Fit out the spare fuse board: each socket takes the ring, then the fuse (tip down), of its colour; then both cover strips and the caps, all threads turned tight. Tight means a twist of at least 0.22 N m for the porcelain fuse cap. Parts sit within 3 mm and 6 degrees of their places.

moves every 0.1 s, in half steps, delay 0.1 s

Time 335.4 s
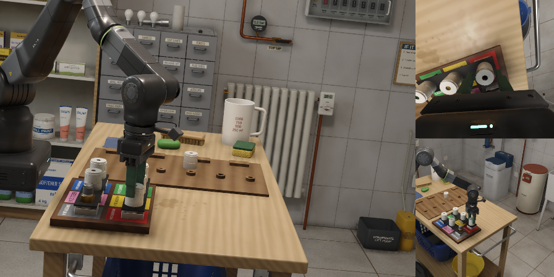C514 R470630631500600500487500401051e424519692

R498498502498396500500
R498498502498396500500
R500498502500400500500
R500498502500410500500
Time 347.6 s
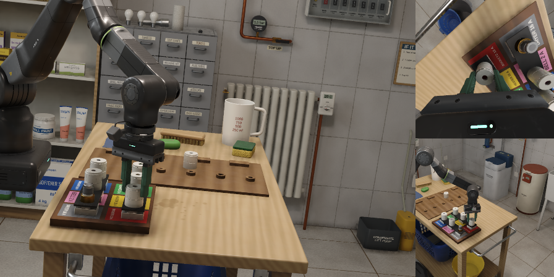C514 R470630631500600500413500549040e424519692

R496498502500514500500
hold
hold
R498498502500500500500
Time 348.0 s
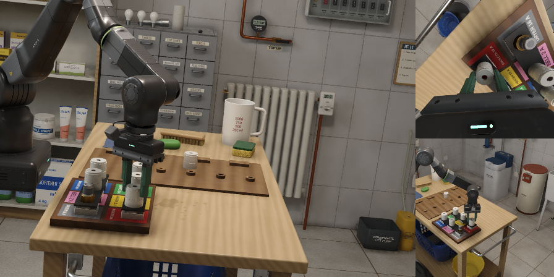C514 R470630631501600500416500554040e424519692

hold
hold
hold
R498498502
hold
hold
hold
R498498502500500500518
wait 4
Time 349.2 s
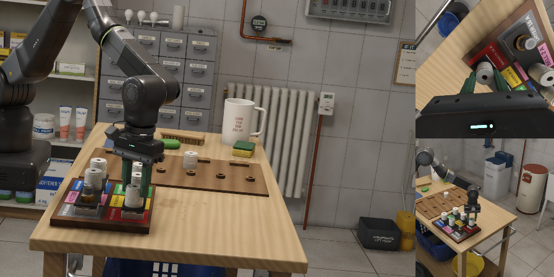C514 R470630631500600500416500554050e424519692

hold
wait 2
R498482502498504500500
R497468506
R503458532500496500500
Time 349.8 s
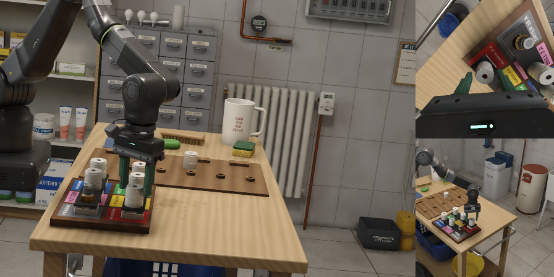C514 R470628631500600500417500555058e423518692

R513458562500484500500
R521468587500464500500
R524482599500446500500
R525492605500438500500
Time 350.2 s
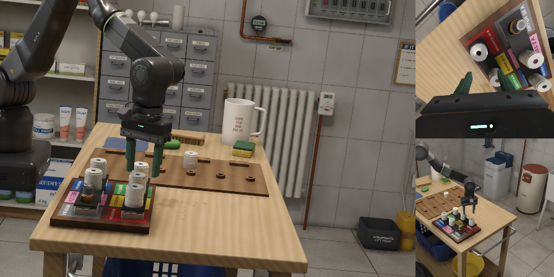C514 R473621645500600500408500539058e421512701

R526496609500440500500
R526498611500444500500
R526498611500450500500
R524498611502452500500
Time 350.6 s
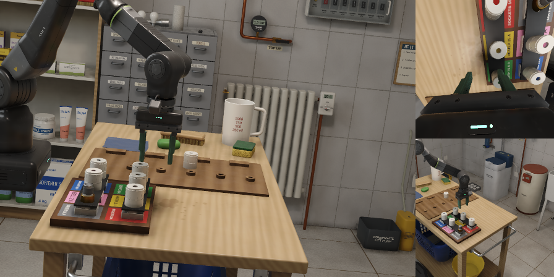C514 R480621668500600499400500497058e421507713

R526498611502452500500
R526498611500452500500
R526498611500452500500
R525498609502452500500
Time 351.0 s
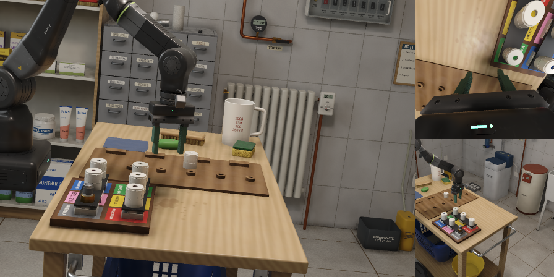C514 R486621692500600499408500462058e421505724

R524498609502452500500
R526498609500452498500
R526500609500452498500
R526502609502448500500
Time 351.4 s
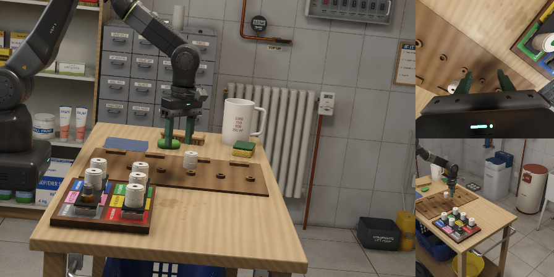C514 R492621715500600499427500432058e422504735

R526506609502442500500
R525512605500438500500
R522520599500440500500
R519532583502452500500
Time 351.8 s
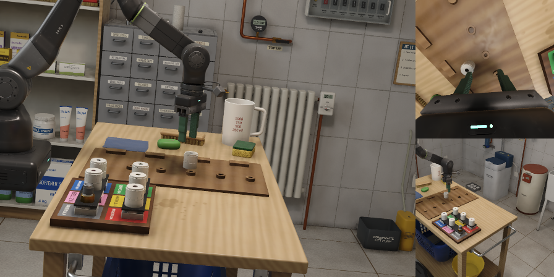C514 R497623738500600499463499407058e425506745

R515538562502468498500
R508534535500480498500
R500524514500488500500
R498512504502494500500
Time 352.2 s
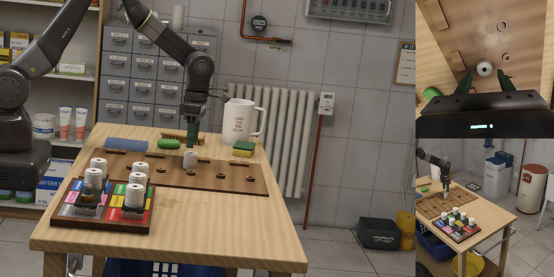C514 R500630750500600499485499401058e430510752

hold
hold
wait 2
R498500498
R498500496
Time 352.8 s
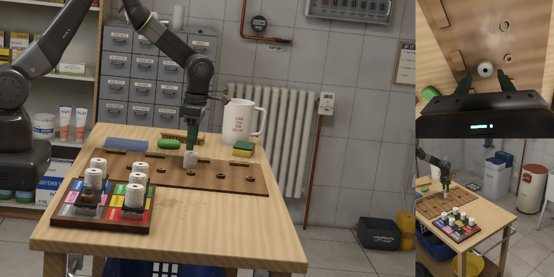C514 R500631750500600500486500401058e431511753

hold
hold
hold
R500512498
R500526498
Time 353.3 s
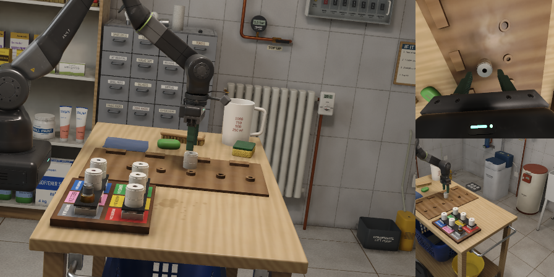C514 R500632749500600500486500401058e431511752

R500532498
R500530500
R498524500
R498518500
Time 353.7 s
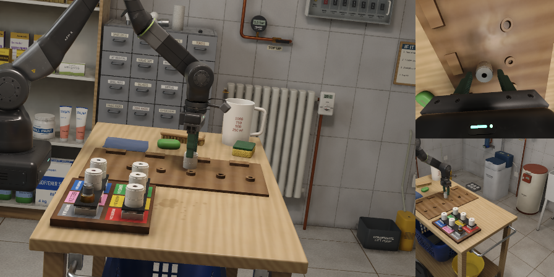C514 R501638749500600500486500401058e435514753

R498508500
hold
hold
R498498498498500500472
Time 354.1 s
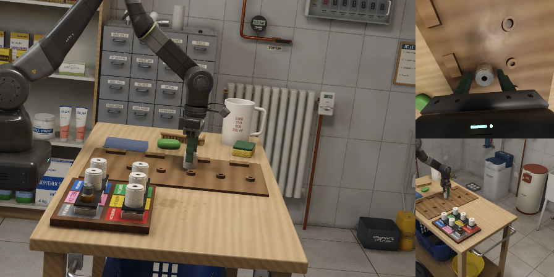C514 R501640749500600500486500401058e436515753

hold
hold
hold
hold
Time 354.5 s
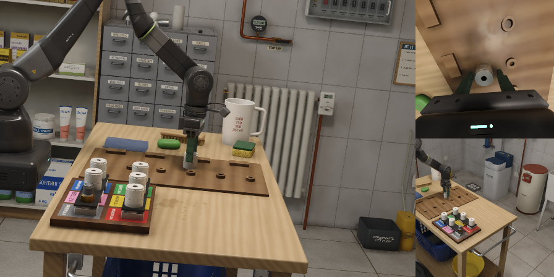C514 R501640749500600499486499401044e436515753

hold
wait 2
R498484500502494500500
R496466498502488500500
R491438487500476500500
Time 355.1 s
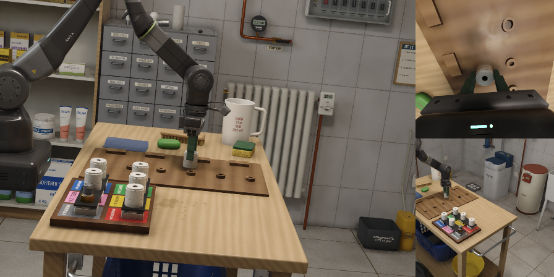C514 R501638749500600500489500401041e436515753

R485418472500462500500
R475414451500452500500
R465424430500446500500
R457444415500442500500
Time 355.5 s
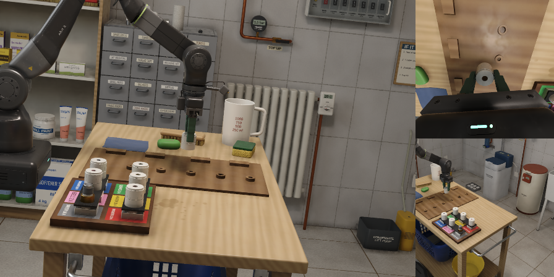C514 R497622741500600500518500402041e426507749

R454462407498442500500
R452478402498444500500
R450486400500450500500
R450492400500454500500
